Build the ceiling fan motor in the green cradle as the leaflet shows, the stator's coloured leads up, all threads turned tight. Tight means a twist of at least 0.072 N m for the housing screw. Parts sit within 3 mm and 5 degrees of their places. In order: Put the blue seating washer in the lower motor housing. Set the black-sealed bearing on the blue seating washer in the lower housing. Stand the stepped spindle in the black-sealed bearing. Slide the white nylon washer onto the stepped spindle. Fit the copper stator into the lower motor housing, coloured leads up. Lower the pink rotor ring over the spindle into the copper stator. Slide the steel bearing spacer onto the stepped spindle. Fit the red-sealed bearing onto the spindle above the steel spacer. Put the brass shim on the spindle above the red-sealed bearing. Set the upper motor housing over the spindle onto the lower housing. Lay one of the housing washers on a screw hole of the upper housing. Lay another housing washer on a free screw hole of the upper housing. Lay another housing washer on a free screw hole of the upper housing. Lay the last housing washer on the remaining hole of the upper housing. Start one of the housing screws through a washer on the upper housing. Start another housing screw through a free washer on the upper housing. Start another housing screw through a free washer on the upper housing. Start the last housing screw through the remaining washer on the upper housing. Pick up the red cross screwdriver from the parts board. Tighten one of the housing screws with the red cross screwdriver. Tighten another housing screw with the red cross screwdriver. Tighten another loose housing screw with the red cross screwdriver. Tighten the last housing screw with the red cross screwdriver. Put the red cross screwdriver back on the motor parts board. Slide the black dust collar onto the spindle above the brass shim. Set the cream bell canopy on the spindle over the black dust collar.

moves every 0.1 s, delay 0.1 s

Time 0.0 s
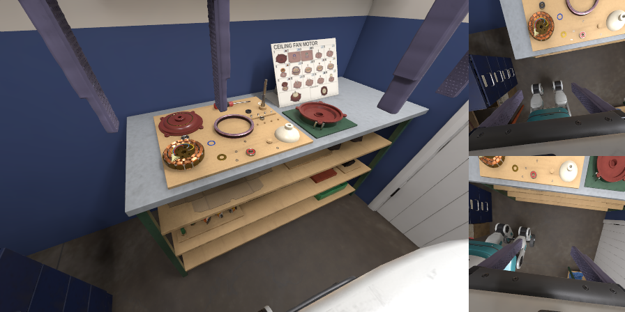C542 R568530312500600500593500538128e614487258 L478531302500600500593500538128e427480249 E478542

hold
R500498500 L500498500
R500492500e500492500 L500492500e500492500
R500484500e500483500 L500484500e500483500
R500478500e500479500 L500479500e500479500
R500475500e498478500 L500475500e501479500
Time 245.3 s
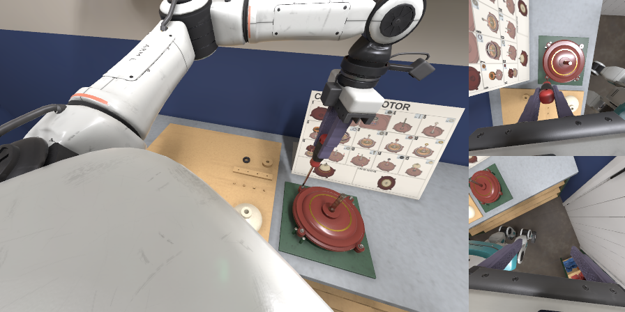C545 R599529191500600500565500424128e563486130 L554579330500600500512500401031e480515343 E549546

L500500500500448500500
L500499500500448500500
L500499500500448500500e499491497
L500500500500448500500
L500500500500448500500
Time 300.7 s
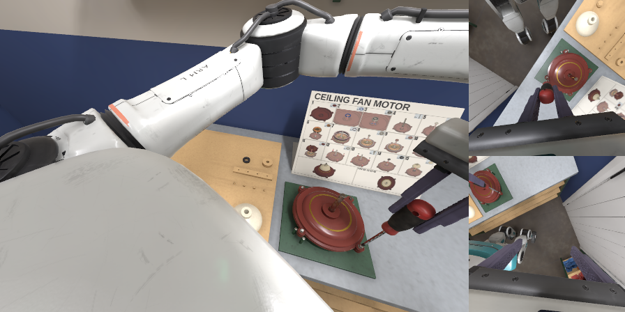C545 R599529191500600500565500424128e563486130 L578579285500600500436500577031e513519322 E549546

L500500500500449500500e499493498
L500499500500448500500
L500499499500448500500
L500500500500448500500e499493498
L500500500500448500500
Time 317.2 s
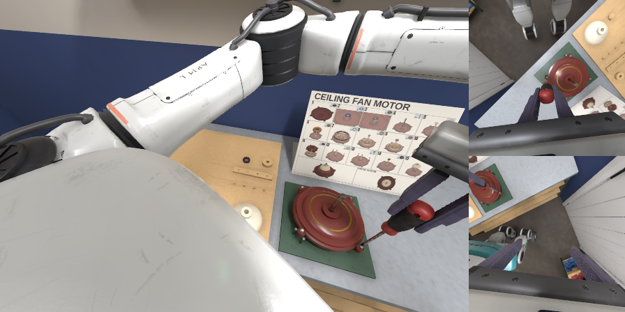C545 R599529191500600500565500424128e563486130 L578579285500600500422500563031e513518322 E549546

L500500500500448500500e499493498
L500500500500448500500
L500499500500448500500e499492498
L500500500500448500500
L500500499500448500500e499492497
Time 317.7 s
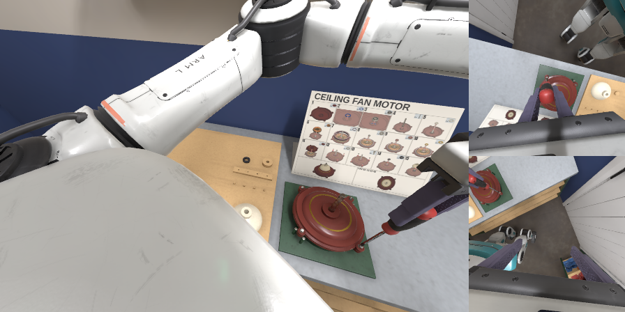C545 R599529191500600500565500424128e563486130 L578580286500600500405500468031e512515321 E549546

L500500500500448500500
L500499500499448500500e498492498
L500499500499449500500
L500499500500448500500
L500500500500448500500e499491496
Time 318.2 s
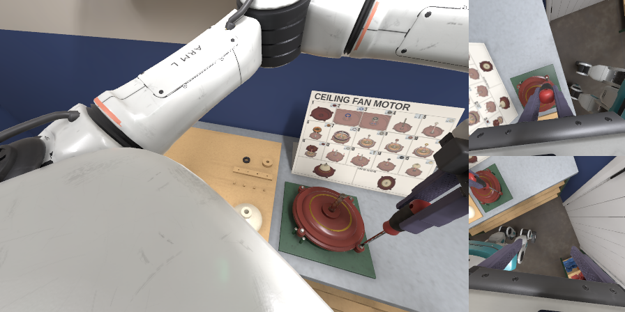C545 R599529191500600500565500424128e563486130 L578579285500600500475500403031e511511319 E549546

L499500500500448500500
L499500500500448500500e498490496
L500500500500448500500
L500499500499448500500e499490495
L500499500499448500500
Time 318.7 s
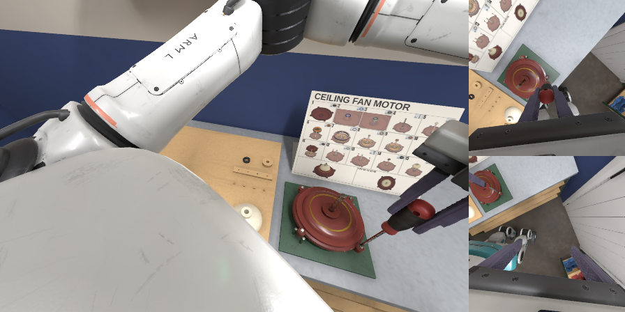C545 R599529191500600500565500424128e563486130 L578579285500600500569500427031e510505317 E549546

L500500500500448500500
L500501500500452500500e499489493
L500503500500471500500
L500504500500494500500
L500504500500521500500
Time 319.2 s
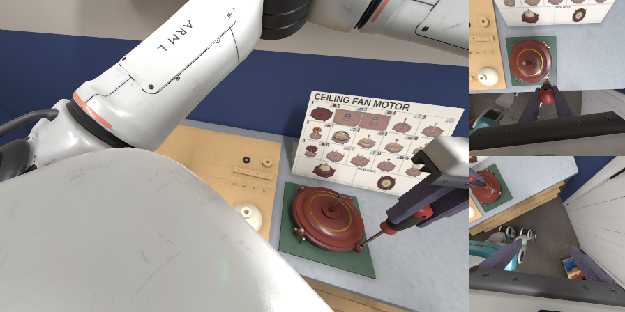C545 R599529191500600500565500424128e563487130 L578581285500600500599500483031e510502315 E549546

L500502500500542500500
L500502500500551500500e501511506
L499502500500553500500
L499501500500553500500
L500501500500554501500e502510504
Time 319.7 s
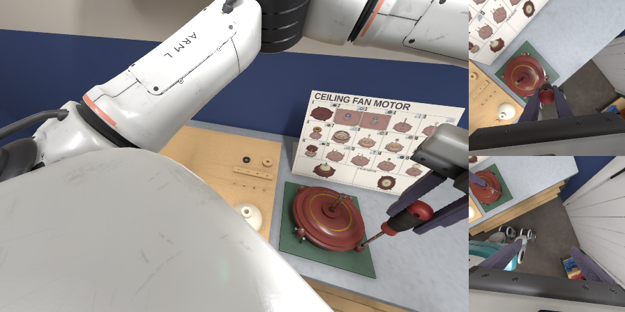C545 R599528191500600500565500424128e563486130 L578580285501600500547500412031e511507318 E549546

L500501501500554501500
L499501500500552500500
L499501500500552500500e501508504
L500501500500553501500
L500501500501552501500
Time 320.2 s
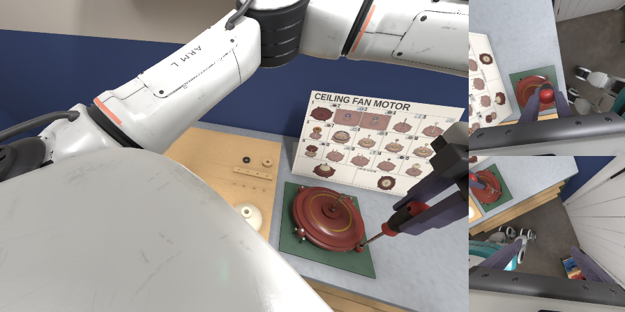C545 R599529191500600500565500424128e563486130 L578581285500600499449500414031e512513320 E549546

L499501500501552500500e501506502
L499501501500552500500
L500501501500552501500
L500501500501553501500e502506500
L499501500501553500500
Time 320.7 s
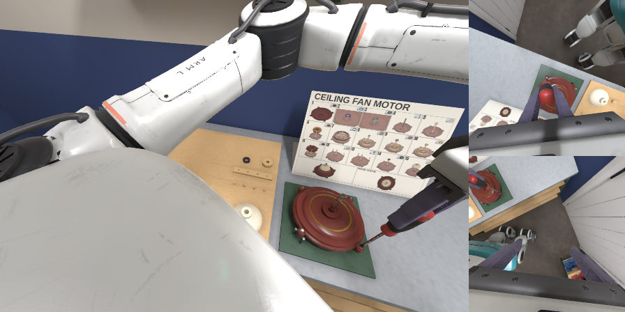C545 R599529191500600500565500424128e563486130 L578581285500600499400500497031e512517321 E549546

L499501500501552500500
L500501501500549501500e501505500
L500501501500531501500
hold
hold
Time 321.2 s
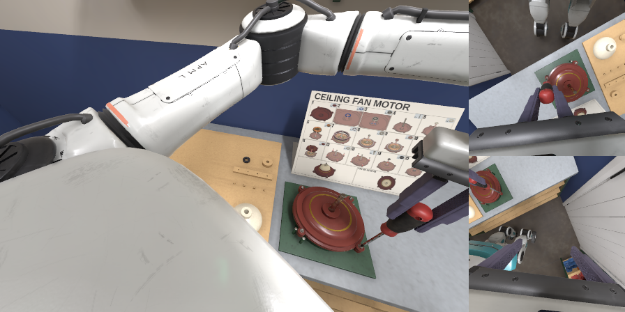C545 R599529191500600500565500424128e563486130 L578581285500600499419501559031e513519322 E549546

hold
L499501500501513500500
L499501500501526500500
L500501500501530501500
L500501501500528501500
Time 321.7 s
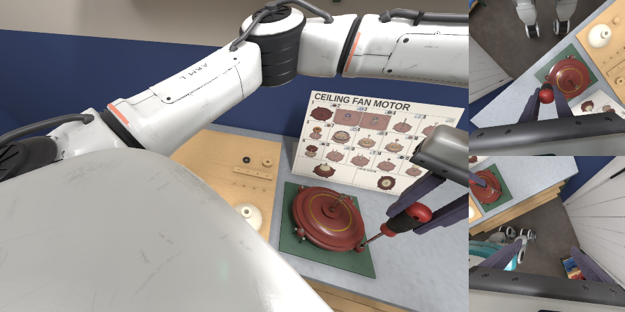C545 R599529191500600500565500424128e563486130 L578581285501600500440501580031e513520322 E549546

L500501501500518501500
hold
L499501500501502500500
hold
hold
